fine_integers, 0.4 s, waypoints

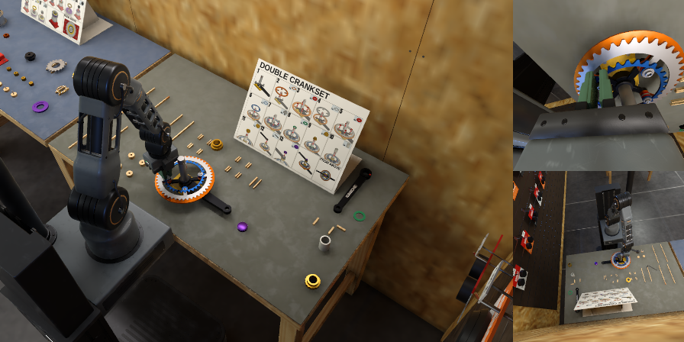R 342 78 72, 0 0 -100, 97 -23 0, 8. Base. Camera -278 -723 1273, 51 36 -78, 58 -82 0
34246,7819,7246,24635,19489,-29,751,0,0,0

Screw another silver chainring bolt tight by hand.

34244,7828,7240,24626,19501,-30,2151,-16,0,1
